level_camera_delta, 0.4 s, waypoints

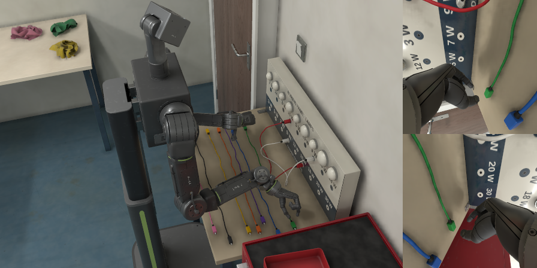R 267 1388 1061, 19 70 -69, 97 -1 25, 12, tips 13 22 104, 13 56 105, 6 37 62, -8 34 55, -18 33 50. L 131 1388 1611, -8 70 71, -99 5 -16, 11, tips 13 -23 104, 13 -56 105, 5 -36 62, -8 -34 55, -18 -33 50. Base. Camera 1440, -4 67 74, 100 6 0

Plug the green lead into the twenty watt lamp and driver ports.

R500504500500502500501t500500500i500500500m500500499r500500500l500500500 L500503500500499500501t500500500i500500500m499500500r499500500l500500500 B500500500
